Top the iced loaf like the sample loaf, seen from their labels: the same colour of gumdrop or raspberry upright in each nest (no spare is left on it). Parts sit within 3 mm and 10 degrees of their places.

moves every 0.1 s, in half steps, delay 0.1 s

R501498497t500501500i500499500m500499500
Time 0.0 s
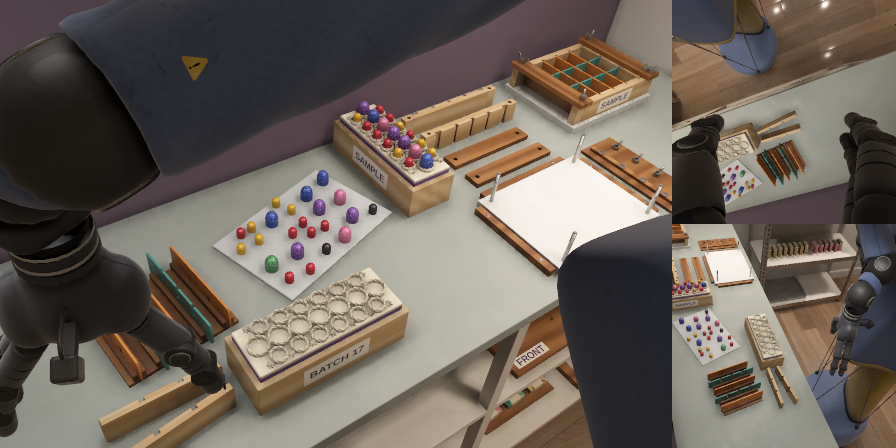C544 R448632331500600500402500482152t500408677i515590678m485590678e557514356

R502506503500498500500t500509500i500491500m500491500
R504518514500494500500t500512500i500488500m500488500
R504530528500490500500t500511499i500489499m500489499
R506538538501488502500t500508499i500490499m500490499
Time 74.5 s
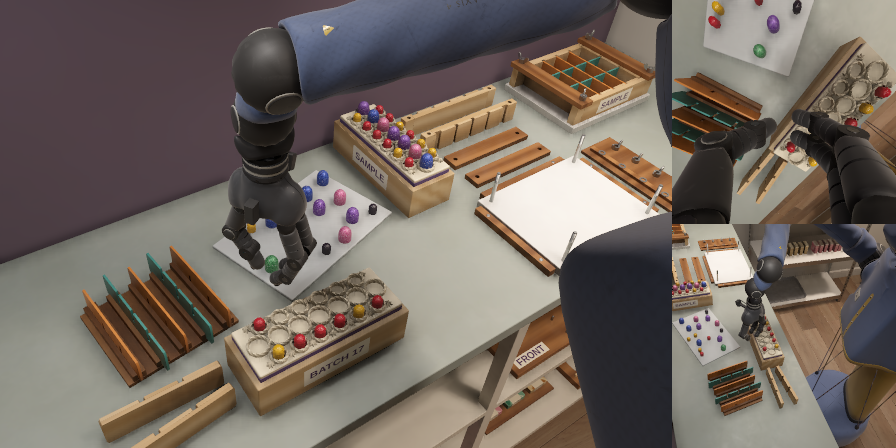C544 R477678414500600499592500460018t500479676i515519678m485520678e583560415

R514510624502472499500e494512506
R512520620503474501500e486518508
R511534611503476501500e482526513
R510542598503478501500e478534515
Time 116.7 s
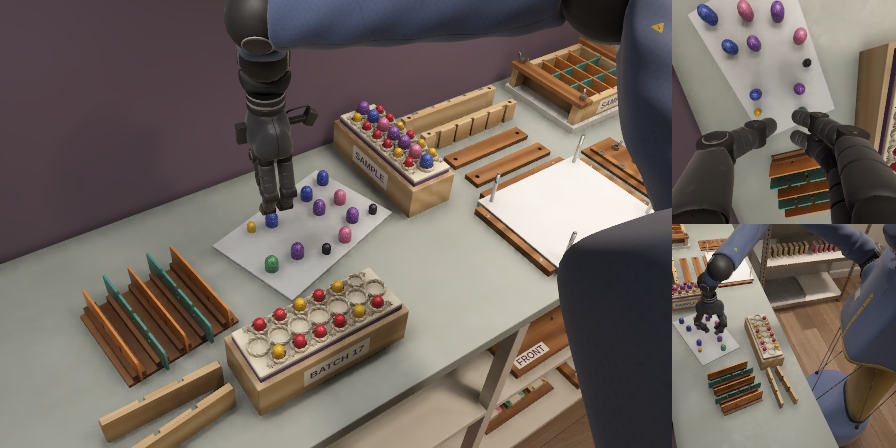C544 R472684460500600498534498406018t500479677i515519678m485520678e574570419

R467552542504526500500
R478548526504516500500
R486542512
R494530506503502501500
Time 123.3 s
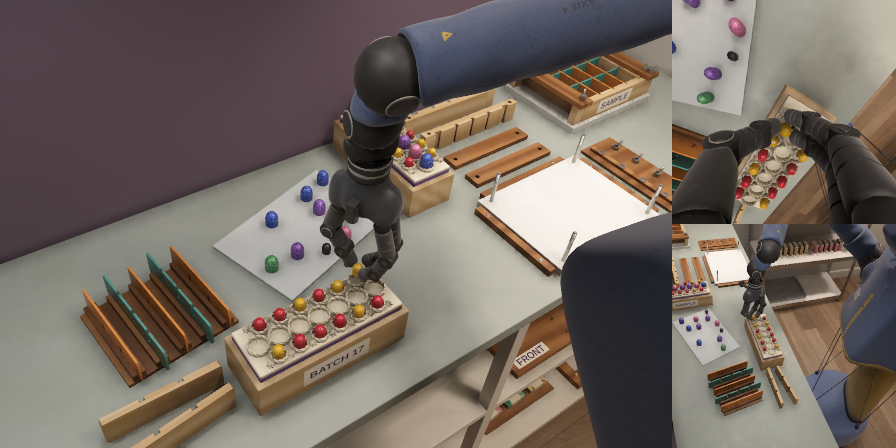C544 R511685423499600500588500452005t500486677i515509677m485518678e614558415

R499510498
R499506498
hold
hold
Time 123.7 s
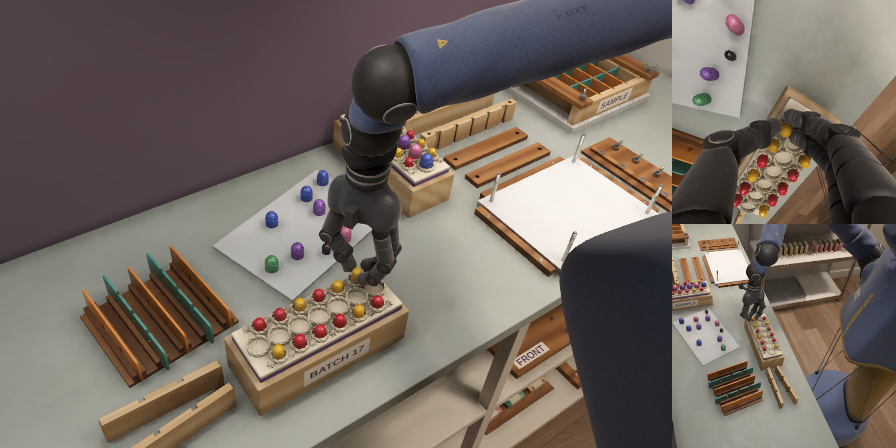C544 R511688423499600500588500452005t500486677i515509677m485518678e613560416

R498498497
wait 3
Rt500501500m500498500
Rt500499500m500499500
Rt500498500i500502500m500501500
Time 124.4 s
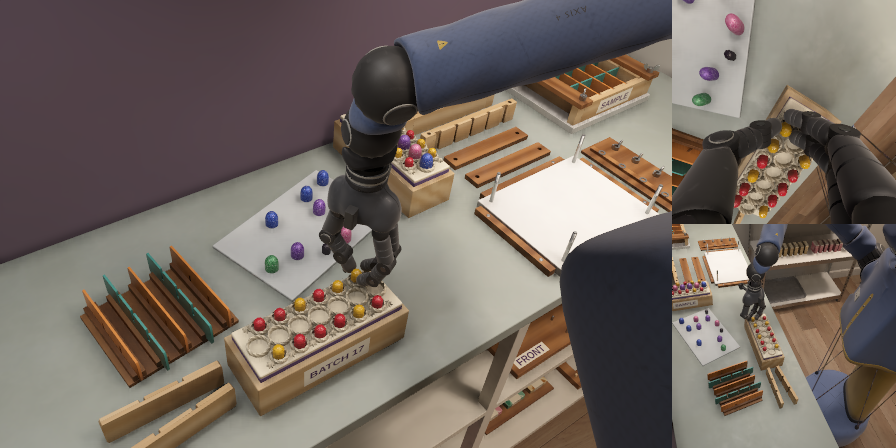C544 R511688423499600500588500452005t500486677i515509677m485518678e613560416

Rt500497500i500503500m500503500
Rt500496500i500505500m500504500
Rt500496500i500505500m500504500
Ri500507501m500501500
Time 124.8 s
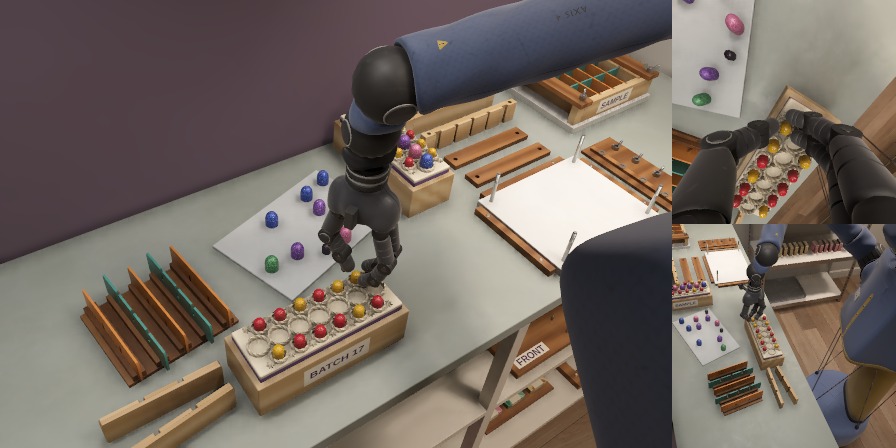C544 R511688423499600500588500452011t500482677i515512677m485521678e613560416

Rm500498500
hold
hold
R499482498i500501500
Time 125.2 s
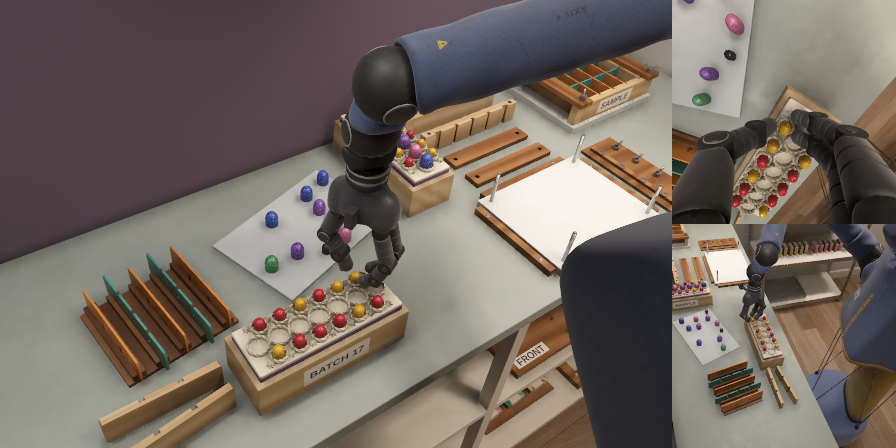C544 R511688423499600500588500452017t500480677i515518678m485521678e613560416

R497464502i500501500
R483452519502504499500e488476486
R466454541499510498500e467482491
R442470568499516498500e446502503
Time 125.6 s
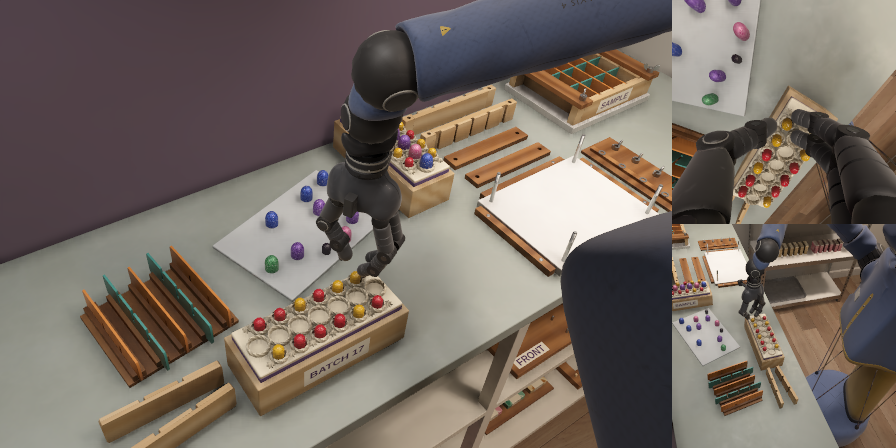C544 R510682425499600500587501451017t500480677i515519678m485520678e613557414

R429494589500522500500e427520514
R428520592502524499500
R436540581503522501500
R450554561503518501500
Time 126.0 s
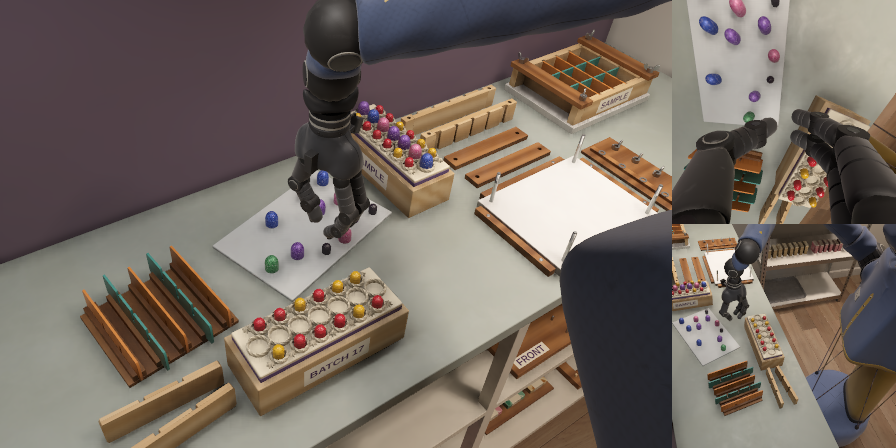C544 R496680443500600499579499438017t500480677i515519678m485520678e598559416

R465560543503514501500
R477556525503510501500
R488548511
R495536503
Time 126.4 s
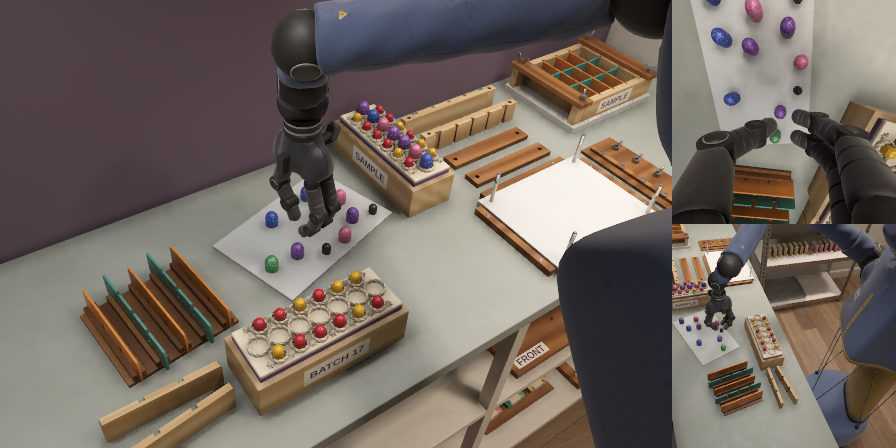C544 R488692454500600499571499430017t500479677i515519678m485520678e587570421

R497520499
R498508497
hold
hold
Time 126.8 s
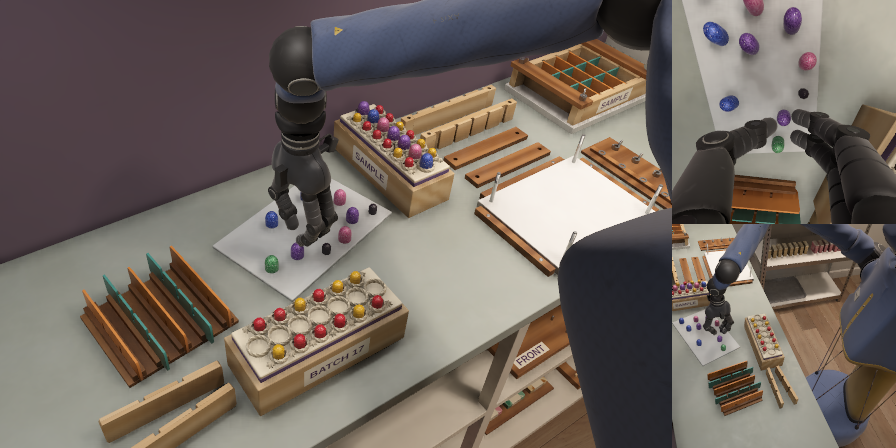C544 R487698455500600499571500430017t500479677i515519678m485520678e586574423

R499498498
hold
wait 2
R499510498t500495500i500504500m500504500
R499522498
